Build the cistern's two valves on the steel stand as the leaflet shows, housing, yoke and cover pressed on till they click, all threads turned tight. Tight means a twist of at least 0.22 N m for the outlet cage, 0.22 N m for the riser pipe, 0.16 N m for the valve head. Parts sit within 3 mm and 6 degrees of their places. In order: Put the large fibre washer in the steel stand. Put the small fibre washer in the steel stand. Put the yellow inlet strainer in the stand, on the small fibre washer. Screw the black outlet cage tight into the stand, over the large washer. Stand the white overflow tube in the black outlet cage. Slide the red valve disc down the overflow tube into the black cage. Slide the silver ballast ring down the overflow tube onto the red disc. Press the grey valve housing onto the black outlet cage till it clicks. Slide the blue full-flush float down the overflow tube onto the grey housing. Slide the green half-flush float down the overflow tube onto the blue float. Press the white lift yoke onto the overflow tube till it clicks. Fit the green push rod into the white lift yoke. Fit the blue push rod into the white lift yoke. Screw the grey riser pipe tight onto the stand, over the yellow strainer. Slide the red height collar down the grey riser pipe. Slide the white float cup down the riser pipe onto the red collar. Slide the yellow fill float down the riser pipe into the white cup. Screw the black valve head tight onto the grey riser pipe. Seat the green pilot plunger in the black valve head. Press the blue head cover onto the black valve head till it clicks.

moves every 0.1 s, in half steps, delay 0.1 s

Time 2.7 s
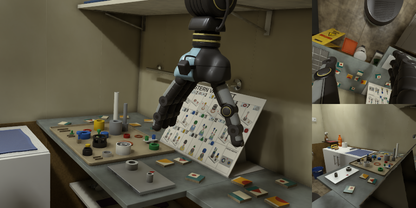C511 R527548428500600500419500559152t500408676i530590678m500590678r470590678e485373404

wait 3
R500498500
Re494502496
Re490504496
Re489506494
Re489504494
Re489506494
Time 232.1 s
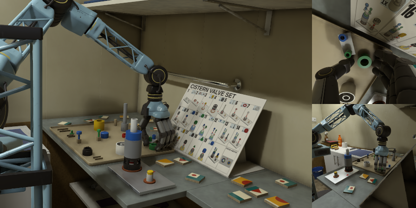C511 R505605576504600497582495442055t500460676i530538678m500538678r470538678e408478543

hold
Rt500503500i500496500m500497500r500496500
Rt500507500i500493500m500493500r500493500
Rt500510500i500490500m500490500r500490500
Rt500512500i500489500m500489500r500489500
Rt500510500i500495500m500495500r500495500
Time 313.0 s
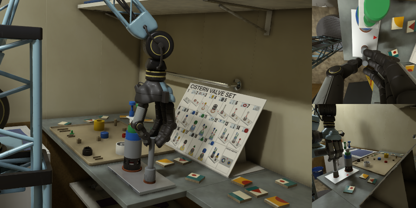C511 R502574490500600500588500547013t500484675i530507676m500520678r470508676e415431473

R502500506500598500500t500510496
R502500506500598500500m500492497
R504502505500600500500t500509497i500501500r500501500
R504502505499602498500t500508497m500493497e486516554
R504500505499604498500t500507497
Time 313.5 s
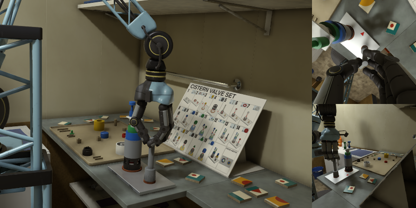C511 R502575490500600500593500464013t500484675i530506676m500520678r470507676e413433481

R506500504499606498500
R505500502500608500500t500509497
R505500502500612500500i500499500m500492498r500499500
R507500501500614500500t500510496
R506500500498614501500m500491497
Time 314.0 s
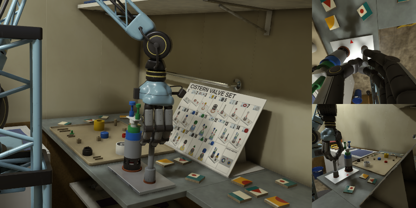C511 R502575491500600500526500403013t500485675i530507676m500521678r470508676e409438497

R506500498499612498500t500508497
R506500498499610498500t500507497m500491497
R505500496500600500500t500506498i500501501r500501501
R503500497500564500500
Rt500505498r500501500
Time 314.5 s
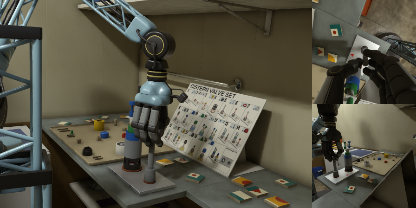C511 R503575491500600500436500423013t500485675i530506676m500521679r470508676e405451517

R501500497500504500500i500501500m500492498r500501500
Rt500504499
Rt500503499i500501500m500493498
Rt500501499m500496499
Rt500500499i500499500m500499500
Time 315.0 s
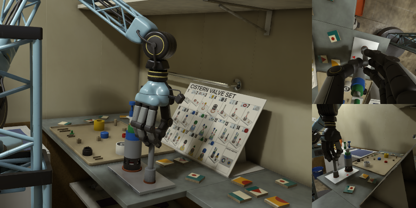C511 R503575491500600500428500431014t500485675i530508677m500522679r470509677e405452519

Rt500499500i500501500m500501500
Rr500501500
Rt500499500i500502500m500501500r500502500
Rt500498500i500502500m500501500r500503500
Rt500494500i500506500m500505499r500507500
Rt500493500i500511501r500509501
Rt500495500i500511501m500503499r500509501
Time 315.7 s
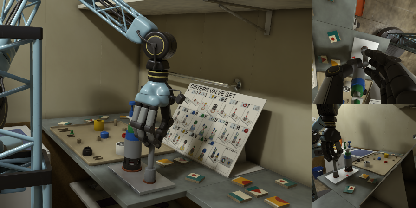C511 R503575491500600500428500431022t500480675i530512677m500525678r470514677e405452519

Rt500499500i500506501m500498500r500504501
R497500499500474500500t500497500i500506500m500501500r500505500e498490486
R497500499500432500500t500497500i500504500m500501500r500504500
R497498497500402500500m500501500
R498498496500390500500m500499500
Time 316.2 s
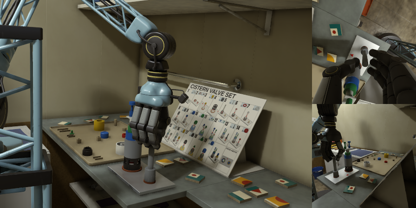C511 R503575491500600500452500412029t500475675i530523678m500527678r470522678e405450516

R499500498500388500500m500498500
R500500500500388500500m500497500
R499498498500390500500
R500498500500392500500
R498498501501394502500
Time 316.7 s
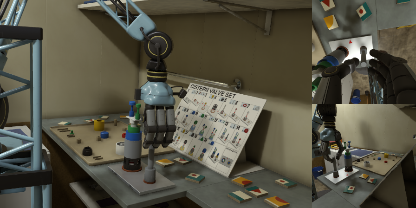C511 R503575490500600500546499411027t500474675i530524678m500525678r470524678e409438495

R500500500501396502500
R500500500500398500500
R500500500500400500500
R498498501501402502500
R500500500501402502500
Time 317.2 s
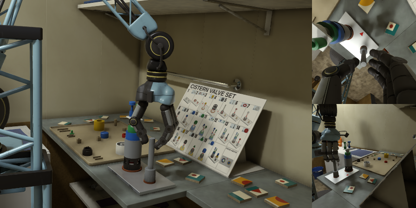C511 R503575490500600499598500482027t500474675i530524678m500524678r470524678e414433481

R500500500502402499500
R500500500502404499500
R499498498500406500500
R499500498500406500500
R500500500501406502500
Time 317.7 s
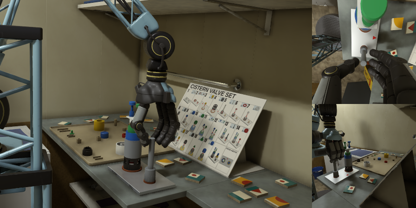C511 R503575490501600500578500562027t500474675i530524678m500524678r470524678e416431472

R499500498501408502500
R500500500500408500500
R500500500500406500500
R499500498500406500500
R502500499500410500500
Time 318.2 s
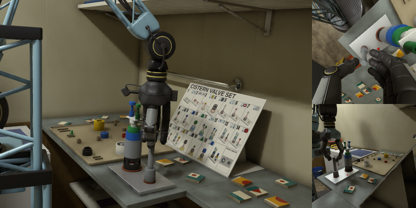C511 R503575490500600500507500600027t500474675i530524678m500524678r470524678e418430468

R502500499500410500500
R500498500500410500500
R500500500500410500500
R502500499500410500500
R503500501500410500500
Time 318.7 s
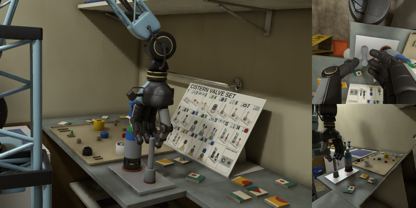C511 R503575490500600500433500574027t500474675i530524678m500524678r470524678e420430464

R503500501501412502500i500499500m500499500
R501500502501412502500t500501500
R503500501500410500500t500506498i500497499m500497499r500497499
R503500501500426500500t500502500i500498500m500498500r500498500
R500500500500460500500t500504500i500495500m500495500r500495500
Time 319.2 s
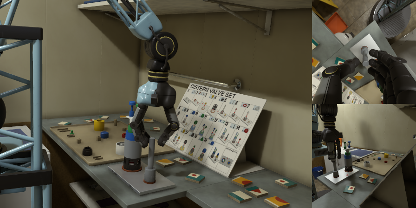C511 R504575490500600500400500505023t500477675i530522677m500523678r470522677e421430462

R500500500500488500500t500502501i500497501m500501500r500493501
Rt500503501i500496501m500501500r500496501
Rt500503501i500496500r500496500
Rt500504500i500495500r500496500
Rt500501500i500499500m500499500r500499500
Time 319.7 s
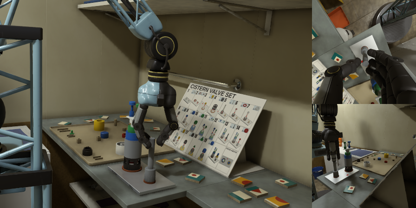C511 R504575490500600500400500495021t500480676i530517678m500524678r470517678e422430462

Rt500507498i500496499m500495499r500496499
Rt500514494i500493497m500491497r500493497
Rt500520491i500489496m500488497r500489496
Rm500488496
Ri500494498m500487496r500494498
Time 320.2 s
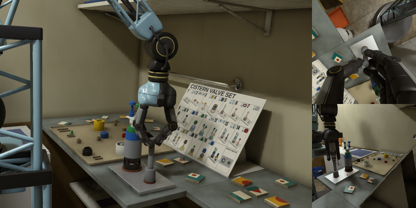C511 R504575490500600500400500495013t500486674i530509676m500522678r470509676e422430462

R497498499500516500500t500515493m500486496
R497498499500548500500t500514494i500499500r500499500
R497498497500576500500t500512494m500487496
R497498497499590498500t500511496i500501501r500501501
R497500499499592498500t500510496i500502501m500488497r500502501
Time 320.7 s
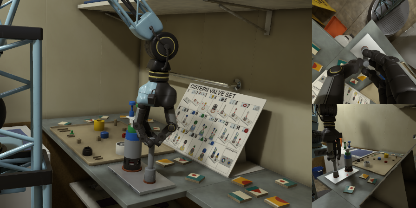C511 R504575490499600500403499523012t500487674i530504674m500522678r470503674e422430463

R496498500499592498500t500509496m500489497
R496500502500592500500t500508497i500502501r500502501
R496500502500592500500t500507497i500502501m500490497r500502501
R498500501500592500500t500506498i500502501m500491498r500502501
R498500501499592498500i500502501m500492498r500502501
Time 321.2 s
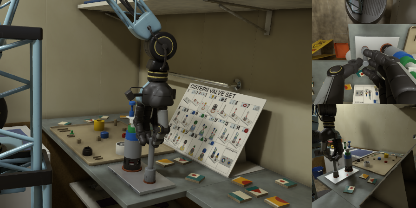C511 R503575489500600500456500590013t500486675i530506676m500522678r470506676e420430465

R499500503499592498500t500505498i500502501
R499500503500592500500m500493498r500502501
R499500503500594500500t500505498i500502500
R499500503500596500500t500505498i500502500m500494498
R497500503500596500500r500501500e490502524
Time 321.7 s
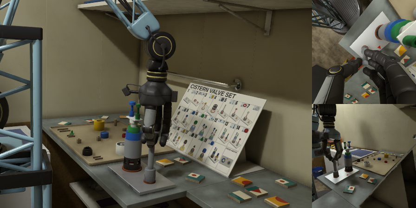C511 R503575489500600500534500594013t500485675i530509677m500521678r470508677e418430468

R498502505500596500500
R498502505499594498500t500507497i500499500
R498500505499596498500t500509496m500494498r500499499
R498500505500598500500t500511495i500498499r500498499
R500500506500598500500t500511496i500498499m500493498
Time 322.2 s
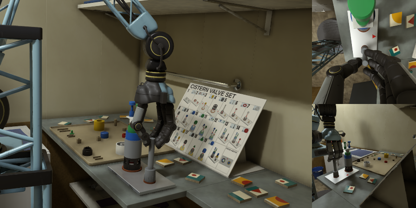C511 R502575490500600500593500538013t500484675i530509677m500520678r470508676e416431473

R502500506500598500500
R502500506499600498500t500512496i500498500r500499500
R505500507499602498500m500492498
R505500507499602498500t500511496
R507500506500604500500t500508496i500501500m500493498e487520557
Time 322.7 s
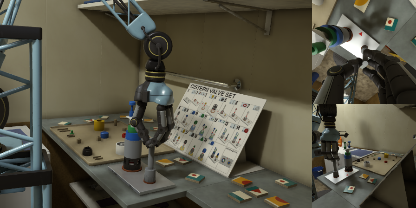C511 R501575490500600500592500462013t500485675i530507676m500521678r470507676e413433481

R508502503500606500500t500506497i500502501m500494498r500502501e486524564
R508500503499608498500t500504498i500503501m500495498r500503501
R507500501499612498500i500503501
R507500501499614498500t500506498i500501500r500501500
R506500500500614500500t500508497m500494498r500499500
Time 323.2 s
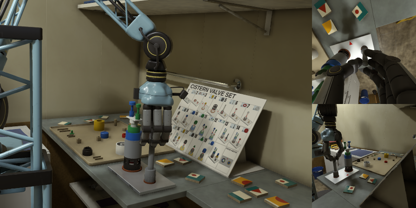C511 R502575491500600500514500401014t500484675i530509677m500521678r470509677e409438496

R506500498500614500500t500509496i500498499m500493498r500498499
R505500496500614500500
R503500497499598498500m500492497
R501500497499558498500t500509497r500499500e495536550
Ri500499500m500491498
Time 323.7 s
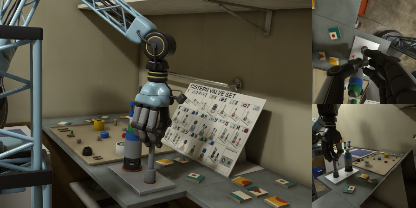C511 R503575491500600500430500428013t500485675i530508676m500521678r470507676e405450516

Rt500510497r500499500
hold
Rt500507497m500492498
Rt500503499m500497499
Rt500499500m500500499r500501500
Ri500501500m500501500
Rt500499500i500502500m500501500r500502500
Rm500501500r500502500
Rt500498499i500503500m500503500r500503500
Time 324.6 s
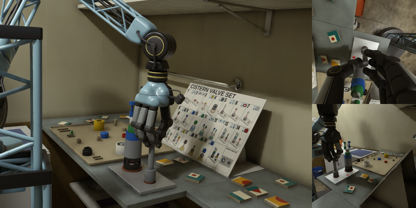C511 R503575491500600500428500431016t500483676i530508676m500523679r470508676e405452519

Rt500493500i500509501m500506500r500508501
R500500500t500492499i500511501m500504499r500511501
Rt500494500i500509501m500501499r500510501
R500500500500498500500t500498500i500505501m500498500r500506501
R500500500500466500500t500497500i500506501m500501500r500506501
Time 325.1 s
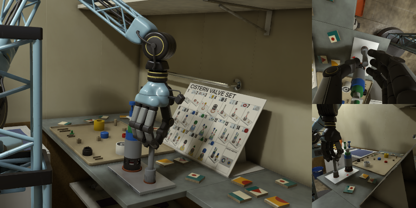C511 R503575491500600500428500430027t500476675i530519677m500527678r470519677e405452519

R499500498501426502500m500501500
R498498496501398502500m500499500
R498498496500390500500
R497500499500388500500m500497500
R497500499500388500500
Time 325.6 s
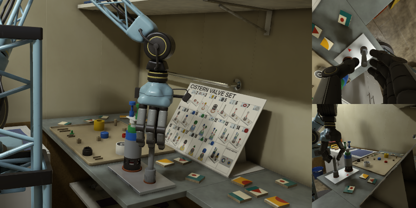C511 R503575490500600500493500400029t500474675i530524678m500526678r470523678e408443505

R499498498500390500500
R498498501502392499500
R498500501500396500500
R500500500500398500500
R500500500501400502500
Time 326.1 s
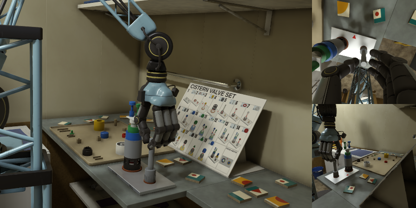C511 R503575490500600500571500430027t500474675i530524678m500524678r470524678e412434487

R500498500501402502500
R500500500500402500500
R500500500500402500500
R499500498501404502500
R500498500501406502500
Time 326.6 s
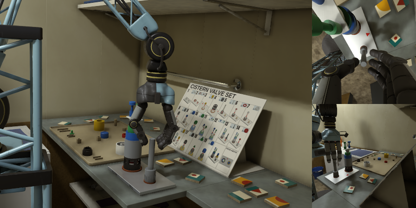C511 R503575490500600499598500519027t500474675i530524678m500524678r470524678e415432477

R500500500500406500500
R500500500500406500500
R500500500500408500500
R500500500501408502500
R499500498501406502500
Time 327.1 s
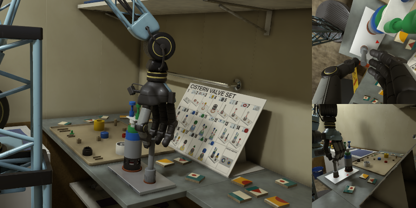C511 R503575490500600500553500585027t500474675i530524678m500524678r470524678e418430470

R502500499500406500500
R500500500502408499500
R498500501500408500500
R500500500500408500500
R501500502500406500500
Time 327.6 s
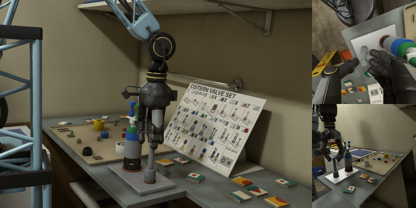C511 R503575490500600500473500596027t500474675i530524678m500524678r470524678e419430466

R500498500501406502500t500498500i500502500m500501500r500502500
R500498500501408502500t500495500i500505500m500505500r500506500
R500500500500408500500t500492500i500508500m500508500r500509500
R501502502500408500500r500507500
R500502500500408500500
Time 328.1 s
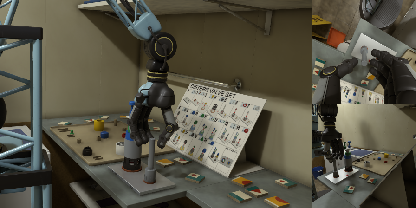C511 R503575491500600500411500546038t500469675i530530678m500530678r470530678e421430463

R500506500500412500500
R501524502500428500500
R499546503500446500500
R500568504500470500500
R500578504
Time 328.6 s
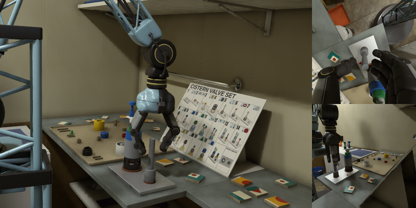C511 R503582491500600499401500484043t500466675i530532678m500532678r470532678e425431463

R501580508
R503576507i500499500m500499500r500499500e562528518
R502552506502500499500t500504500i500495500m500495500r500495500
Rt500507500i500492500m500492500r500492500
Rt500511500i500489500m500494500r500489500
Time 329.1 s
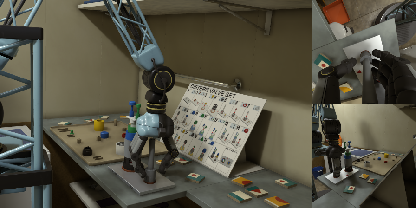C511 R504599492500600500402500482040t500467675i530530678m500531678r470530678e439437469

Rt500511501i500489500m500501500r500489500
R502500499t500500499i500500499m500498499r500501500
Rt500504497i500500498m500494498r500500498
Rt500512494i500496497m500488497r500496497
Rt500520491i500490497m500484496r500490496
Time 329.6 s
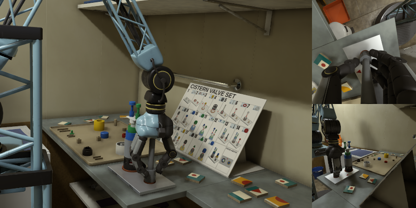C511 R503599493500600500402500482031t500475675i530522677m500529678r470523678e439437469

hold
Rt500519493i500492498m500481495r500492498
Ri500492498m500480494
Rr500496500
Rt500519492i500491497m500478494
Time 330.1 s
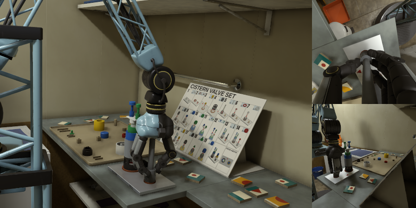C511 R504599493500600500402500482025t500481673i530517676m500529678r470511673e439437469

Rr500498500
Rr500498500
R499500498500516500500
R503500497500546500500
R505500496500572500500
R507500495500582500500
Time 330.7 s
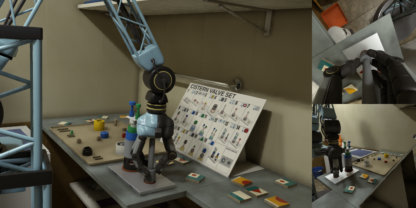C511 R504599492500600500400500502025t500481673i530516676m500529679r470508674e439437470

R504500494499580498500
R502500495499570498500
R502500495499560498500t500519492i500490497m500477493
R502500495500556500500
R500500496498554501500
